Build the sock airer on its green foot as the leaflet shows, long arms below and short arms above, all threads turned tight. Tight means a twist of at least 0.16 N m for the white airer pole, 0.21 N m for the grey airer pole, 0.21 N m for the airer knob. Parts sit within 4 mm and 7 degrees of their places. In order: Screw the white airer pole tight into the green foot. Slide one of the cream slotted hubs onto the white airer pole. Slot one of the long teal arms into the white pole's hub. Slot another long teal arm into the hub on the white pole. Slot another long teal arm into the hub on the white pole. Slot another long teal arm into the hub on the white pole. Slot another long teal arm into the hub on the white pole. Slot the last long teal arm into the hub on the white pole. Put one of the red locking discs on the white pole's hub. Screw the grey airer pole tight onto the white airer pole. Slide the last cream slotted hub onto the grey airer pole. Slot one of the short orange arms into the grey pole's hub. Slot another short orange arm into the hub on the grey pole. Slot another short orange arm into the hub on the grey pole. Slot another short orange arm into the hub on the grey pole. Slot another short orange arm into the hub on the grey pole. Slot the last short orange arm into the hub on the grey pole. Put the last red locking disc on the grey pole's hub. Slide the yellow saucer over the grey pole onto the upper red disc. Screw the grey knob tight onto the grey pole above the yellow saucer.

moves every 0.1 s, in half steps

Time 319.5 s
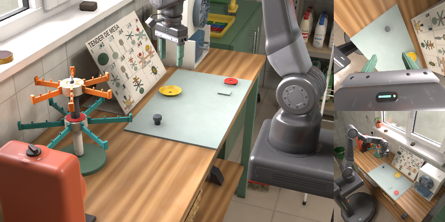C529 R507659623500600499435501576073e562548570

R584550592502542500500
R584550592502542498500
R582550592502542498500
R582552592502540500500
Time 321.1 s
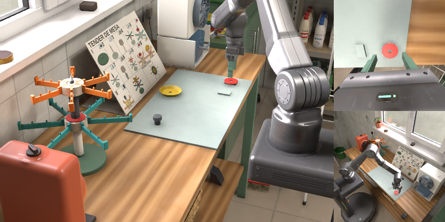C529 R569701693500600500530500595073e573577627

hold
hold
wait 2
R500498496
R498498494
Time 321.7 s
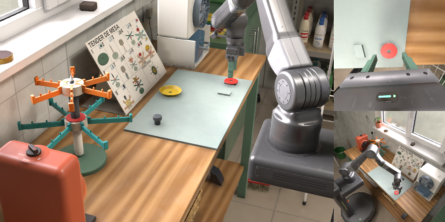C529 R569702693500600500530500595073e573577627

hold
hold
hold
R500508500
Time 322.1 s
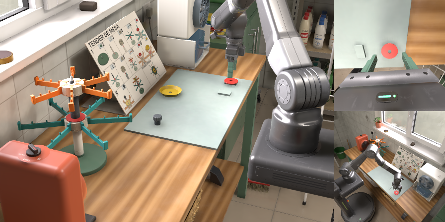C529 R569702692500600500530500595073e572577627

R500520500
R500528498
R500532498
R502528498
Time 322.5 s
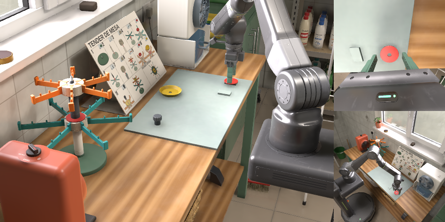C529 R569709693500600500530500595073e571581629

R502520498
R502510496
R500504496
R500500498
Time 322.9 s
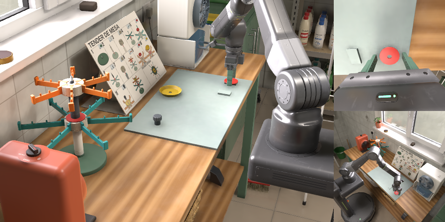C529 R569711692500600500530500595073e571583631

hold
R500498498500500500460
R500498498500500500460
R502498498500500500460
R502498498
R500498498500500500460
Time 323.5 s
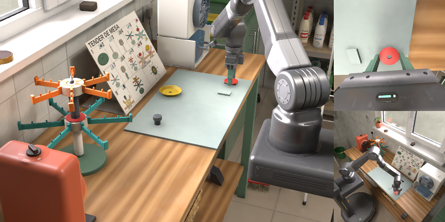C529 R569711693500600500530500595057e571583631

R500498498500500500490
R500498498500500500490
R502498498500500500490
hold
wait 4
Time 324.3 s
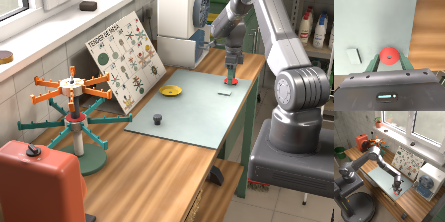C529 R569711693500600500530500595057e571583631

R500486498
R500472496
R500456496
R496448494
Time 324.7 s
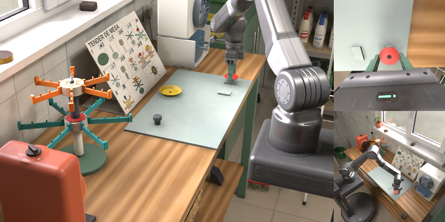C529 R569704692500600500530500595057e572580628

R484444482500496500500
R472446466500492500500
R454446450500488500500
R438446434500482500500
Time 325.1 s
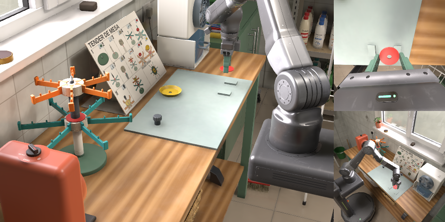C529 R561693684501600500523500597057e570571619

R422446420500478500500
R414446412500476502500
R412446408500474502500
R412446408498472500500
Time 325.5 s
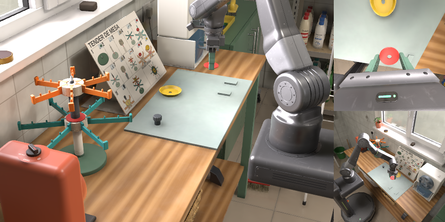C529 R542681665500600501505499600057e564560602

R412446406498472500500
R410448406498470500500
R410446408500470500500
R410446408498470502500
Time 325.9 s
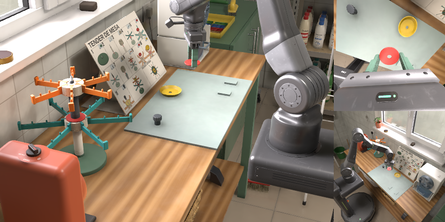C529 R522669646501600501482499598057e561553586

R412446406498470502500
R412446408500470500500
R410448408500470500500
R410448408498470500500
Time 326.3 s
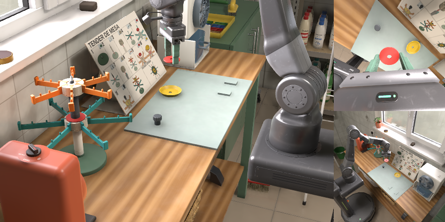C529 R503658625501600501461500592057e560550573

R410446408498470502500
R410446408498472502500
R410446408498472500500
R410448408498472500500
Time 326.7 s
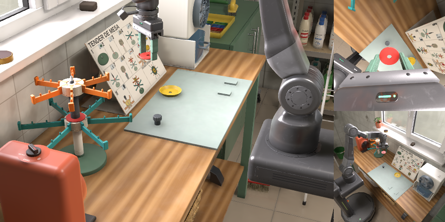C529 R483647605501600500442500581057e556549564

R410454408500474502500
R410460410500476502500
R410468410498478500500
R412476410498478500500
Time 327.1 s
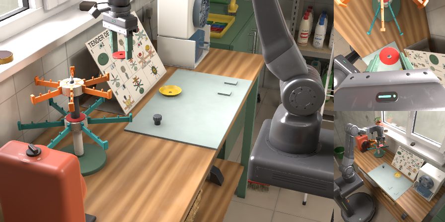C529 R463639586501600500428500569057e548552557

R412482408500480502500
R412486408500480502500
R414490412498482500500
R420496416498484500500
